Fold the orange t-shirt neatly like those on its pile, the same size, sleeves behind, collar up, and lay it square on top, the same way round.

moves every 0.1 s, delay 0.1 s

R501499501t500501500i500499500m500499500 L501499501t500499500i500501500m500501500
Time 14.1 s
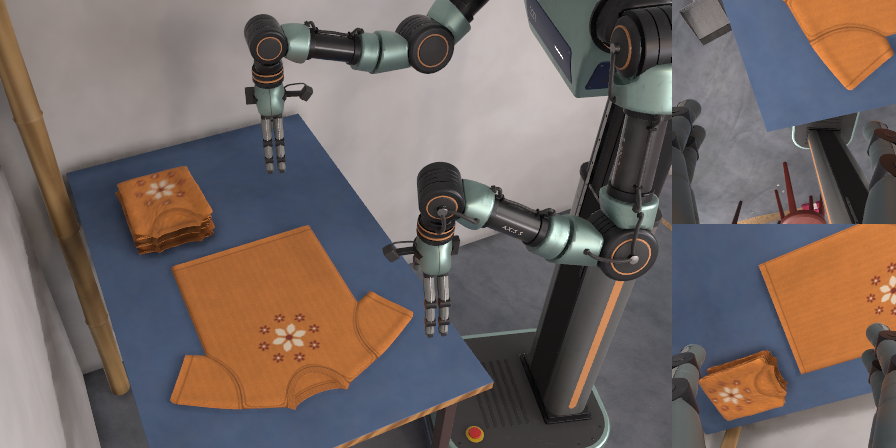C544 R467728549500600500513500401126t500425646i512574647m488574647e543684572 L539743460500600500487500599126t500575645i512426647m488426647e614712461

R501500501500502500500t500509500i500491500m500491500 L500499501500502500500t500491500i500509500m500509500
R501501501500504500500t500512500i500488500m500488500 L497500501500504500500t500488500i500512500m500512500
R501502502500506500500t500511500i500489500m500489500 L495500502500506500500t500489500i500511500m500511500
R501503502500507500500t500508499i500490499m500490499 L494500503500508500500t500492500i500511500m500511500
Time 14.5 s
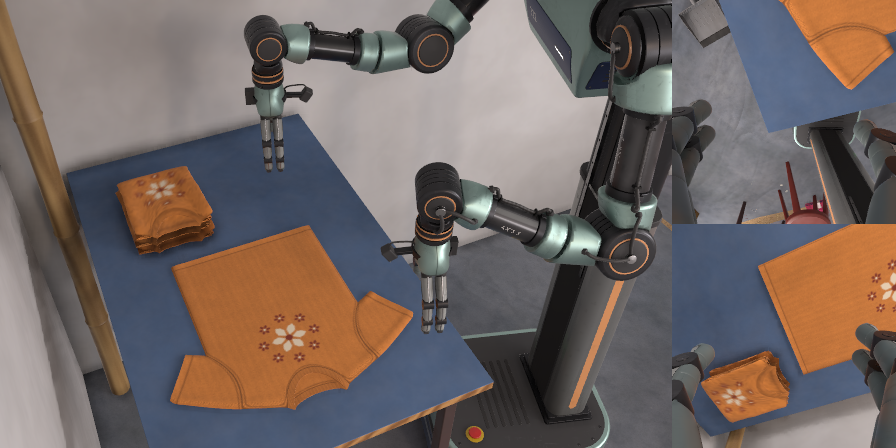C544 R467729550500600500507500400107t500437646i512561647m488561647e543684572 L537743461500600500493500600107t500563646i512439647m488439647e613712462

R502504502500509500500t500507500i500489500m500489500 L494500503500509501500t500493500i500511500m500511500
R502504502500509500500t500506500i500489500m500489500 L494501502500509501500t500494500i500511500m500511500
R502504502500510500500t500506500i500488500m500488500 L493501502500509500500t500494500i500511500m500511500
R501505502500511500500t500507500i500489500m500489500 L492500503500510500500t500494500i500511500m500511500
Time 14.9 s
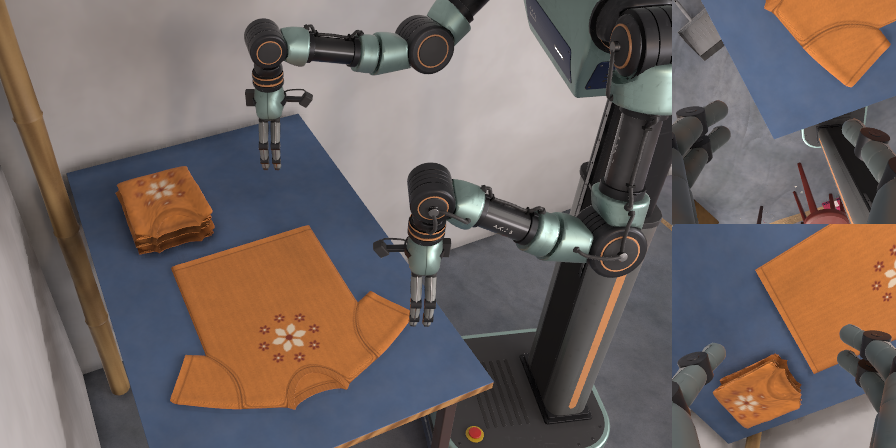C544 R468731550500600500495500400088t500444646i512549647m488549647e543685573 L535744461500600501505499600089t500556646i512450647m488450647e610712464

R501506502500511501500t500508500i500489500m500489500 L491500503499511500500t500493500i500511500m500511500
R501505502500511501500t500508500i500488500m500488500 L491500503499512500500t500492500i500511500m500511500
R502505502499512500500t500509500i500488500m500488500 L490500503500513500500t500491500i500512500m500512500
R501505502499513500500t500509500i500495500m500495500 L490500503500513500500t500491500i500505500m500505500
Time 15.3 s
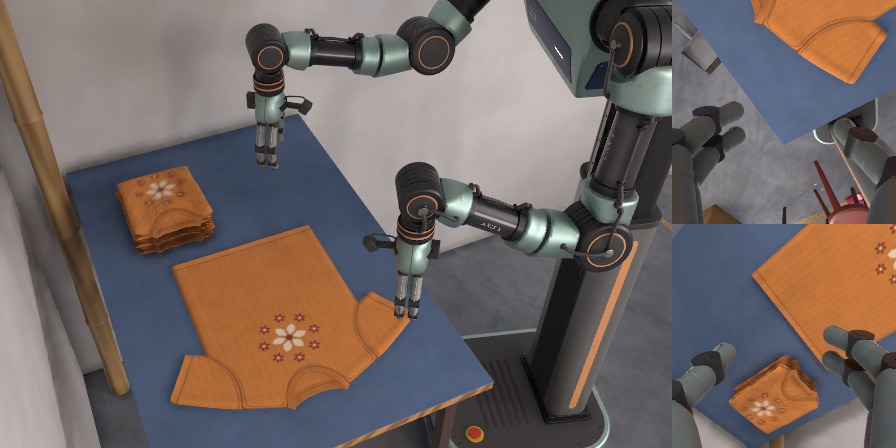C544 R468734550500600500476500403062t500455646i512534647m488534647e543686573 L530744462500600500524500597064t500546646i512465647m488465647e605713467

R501506503500513500500t500509500i500495500m500495500 L490501503500513500500t500491500i500505500m500505500
R501506502500513500500t500510500 L490501503500513500500t500491500i500503500m500503500
R501507502500513500500t500503499i500495499m500495499 L490501503500513501500t500500499
R502507502500514500500t500513497i500488497m500488497 L489501504500513501500t500491498i500509498m500509498
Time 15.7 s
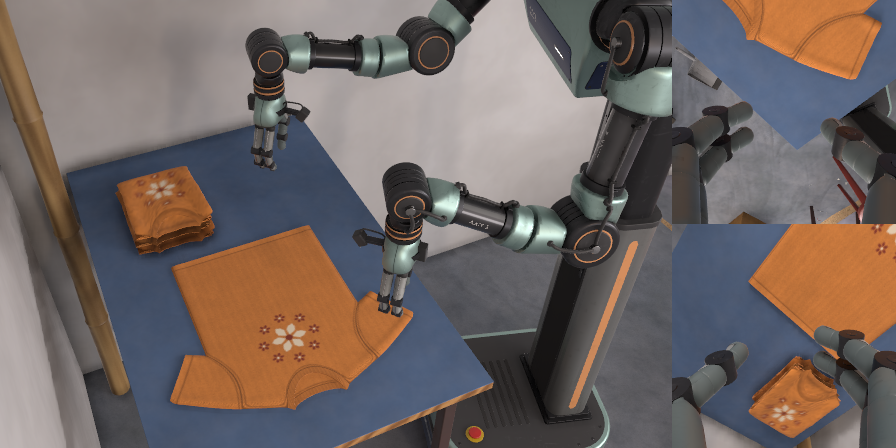C544 R467737551500600500460500408050t500464646i512531647m488531647e544686574 L526745463500600500540500592053t500538646i512468647m488468647e601713470

R502506502500514500500t500503500i500498500m500498500 L489501503500513500500t500495500i500501500m500501500
R501506502500514500500t500512498i500494499m500494499 L489500503500514500500t500495500
R501506502500513500500t500498501i500506501m500506501 L490500503499514500500t500495500i500502500m500502500
R501506502500513500500t500498501 L490501503499513500500t500499500i500499500m500499500
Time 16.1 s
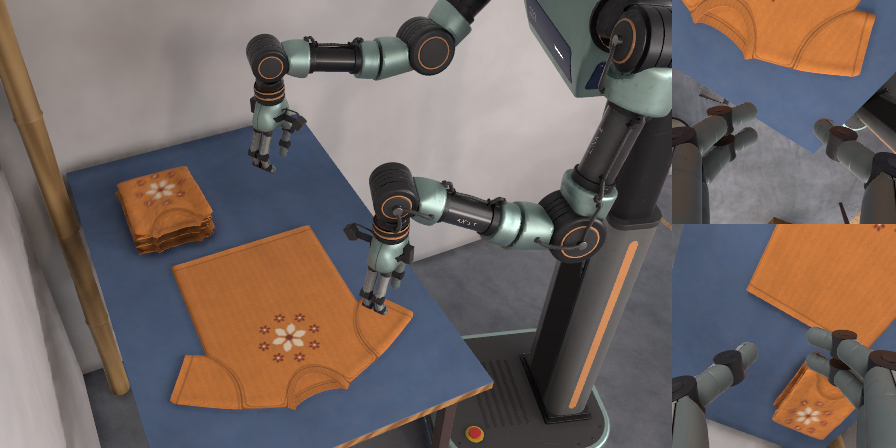C544 R467740551500600500443500418036t500472644i512525646m488525646e544687574 L521746464500600500557500582045t500532645i512470647m488470647e596712473

R502506502500513501500 L490501503500513500500i500499500m500499500
R502506502500513501500 L490501503500513501500
R502505502500513500500 L490500503500513501500
R501505502500512500500 L491500503500512500500
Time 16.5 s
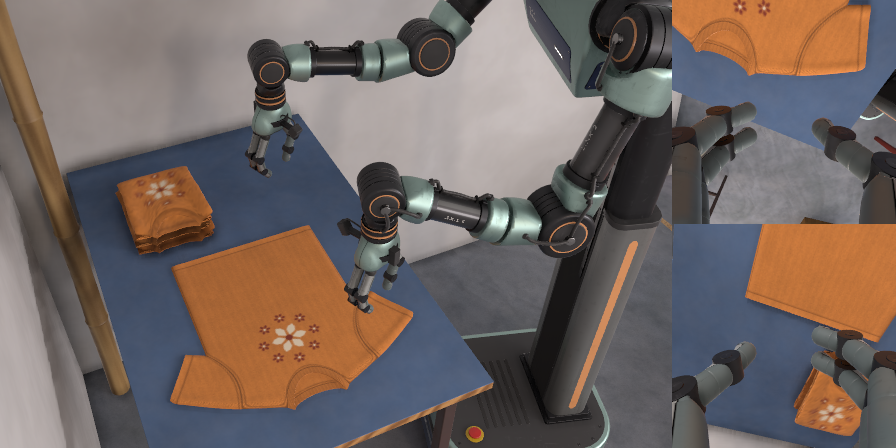C544 R468743552500600500428500430045t500468646i512530646m488530646e544688575 L516747465500600500572500570045t500532645i512470647m488470647e592711475

R501505502500511500500 L491501503500511500500
R502506502500511500500 L491501503500511500500
R502505502500511500500 L492500503500511500500
R501504501500510500500 L493500502500510500500
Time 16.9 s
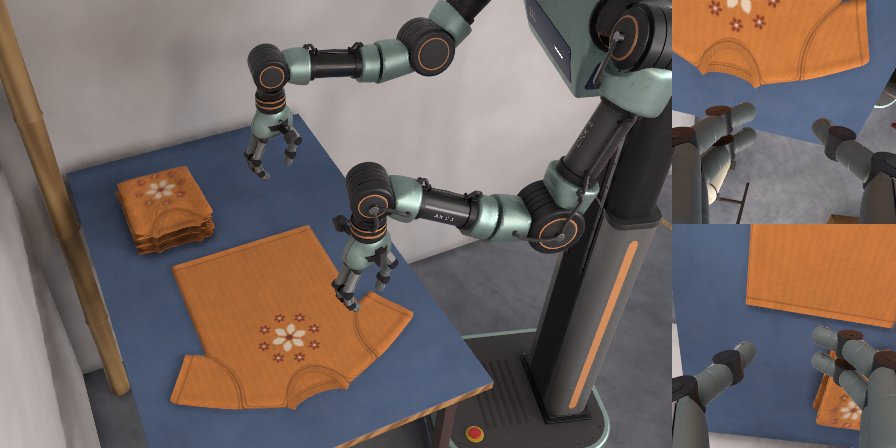C544 R468745553500600500418500443045t500468646i512531646m488531646e544688575 L512747466501600500582499557045t500532645i512470647m488470647e588710476

R501504501499510500500 L493500502500509501500
R501503502499509501500 L494500502500509501500
R502503502500508500500 L494500502500508500500
R502503502500507500500 L495500502500507500500
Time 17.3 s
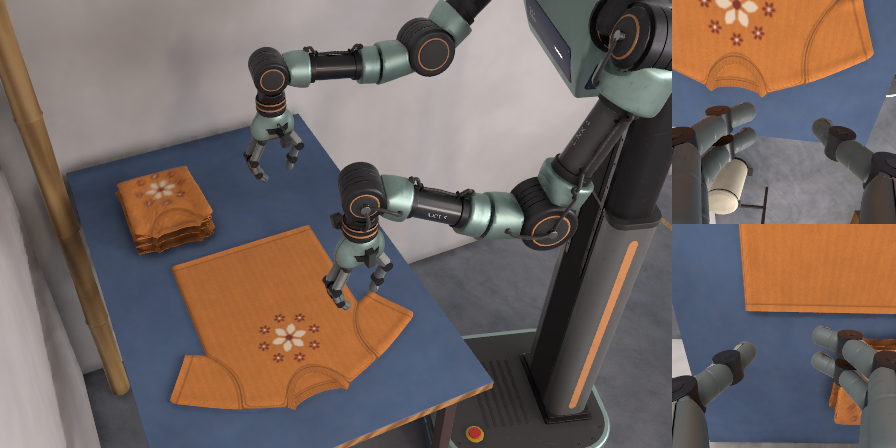C544 R468747553500600500411500454045t500468646i512531646m488531646e544688576 L509748467500600500589500546045t500532645i512470647m488470647e585709477

L497500501500505500500
R501500501500502500500
hold
hold
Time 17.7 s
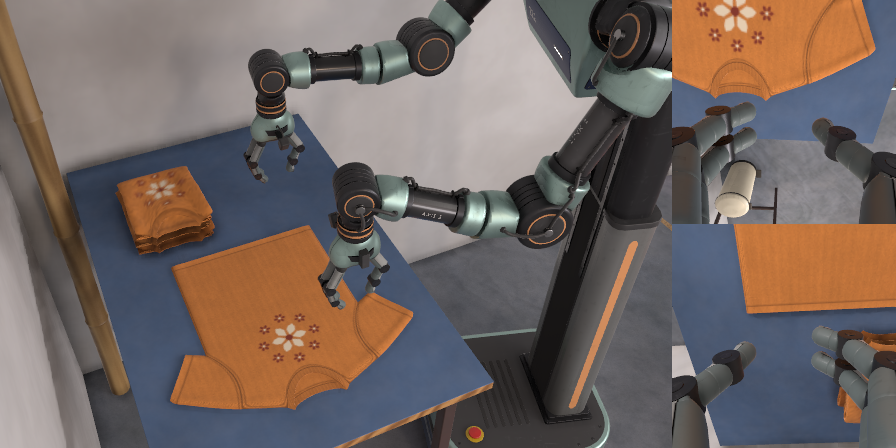C544 R467748553500600500409500458045t500468646i512531646m488531646e544688576 L508748467500600500591500542045t500532645i512470647m488470647e584709477

L501499501
hold
R502499501
R503498501 L501498501
hold
L502498501
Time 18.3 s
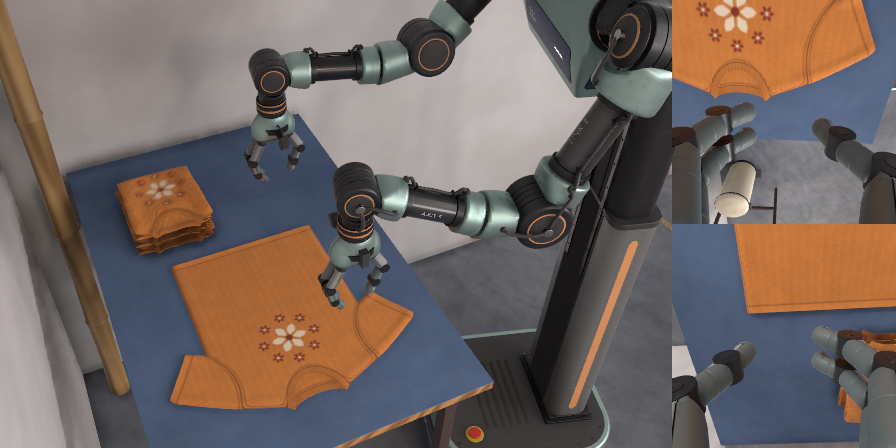C544 R468748553500600500409500458045t500468646i512531646m488531646e545689576 L508748467500600500591500542045t500532645i512470647m488470647e584709477

hold
R501499501
hold
R501503501e498502500 L501503501e498503501
R501509501e498509500 L501509501e498510501
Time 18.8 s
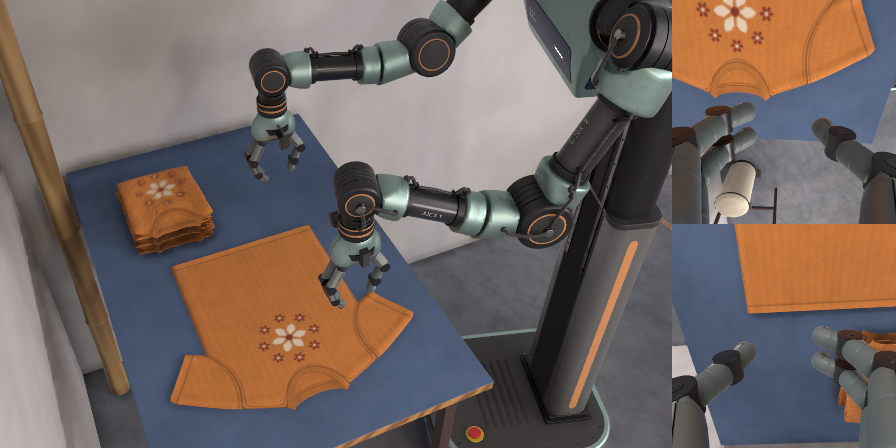C544 R468748553500600500409500458045t500468646i512531646m488531646e544689576 L508748467500600500591500542045t500532645i512470647m488470647e585709477

R502517501e499517500 L501517501e498517501
R501522501e498520500 L501522500e499521501
R501527500e498521500 L501527500e500522501
R501526500e498520500 L501526500e500522501
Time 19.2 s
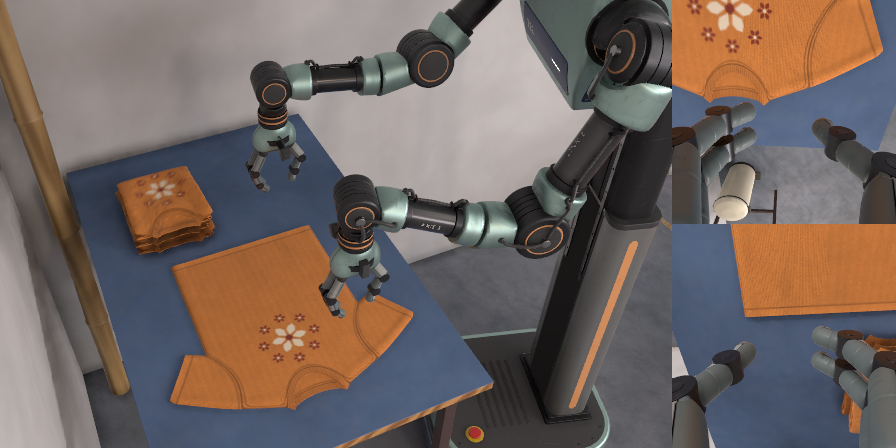C544 R468758553500600500409500458045t500468646i512531646m488531646e544697576 L508758467500600500591500542045t500532645i512470647m488470647e585718477

R502523501e499521500 L501523501e499522501
R501519501e499520500 L501519501e498521501
R501519501e498520500 L501519501e498521500
R501521501e498520500 L501521500e498521500
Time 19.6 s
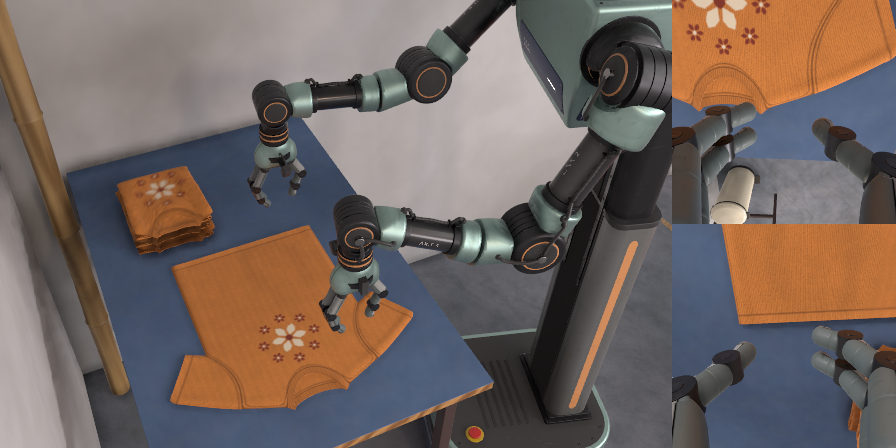C544 R468767553500600500409500458045t500468646i512531646m488531646e544706576 L508767467500600500591500542045t500532645i512470647m488470647e585727478

R501521500e498520500 L501521500e498521500
R501520500e498520500 L501520500e498521500
R501519500e498520500 L501519501e498521501
R501521501e499521500 L501521501e499521501
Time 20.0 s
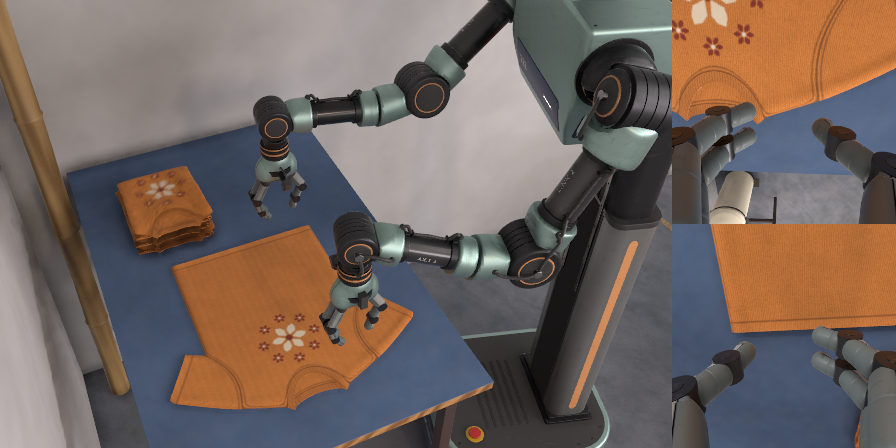C544 R468778553500600500409500458045t500468646i512531646m488531646e544716576 L508778467500600500591500542045t500532645i512470647m488470647e585736477

R502519501e499521500 L501519501e498521500
R501514501e499520499 L501514500e497520500
R501506500e499511499 L501506500e497512500
hold
